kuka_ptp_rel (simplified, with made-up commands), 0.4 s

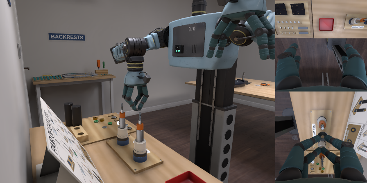R joints 71 10 -80 92 71 -97 79, 415 39 214, 0 0 -100, 100 1 0, 8, tips 18 -9 131, 19 16 131, -19 6 130, -19 -5 130. L joints -37 87 67 126 106 -115 127, 321 371 412, 0 0 -100, 0 -100 0, 112, tips 19 66 131, 19 -66 131, -19 -66 131, -19 66 131. Torso joints 775. Base. Camera 758 632 416, -50 -84 -21, -86 51 0

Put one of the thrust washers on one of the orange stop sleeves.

R: PTP_REL {A1 0.26, A2 -3.69, A3 -0.18, A4 -3.59, A5 -0.35, A6 0.10, A7 0.13}
R: GRIP(0.0)
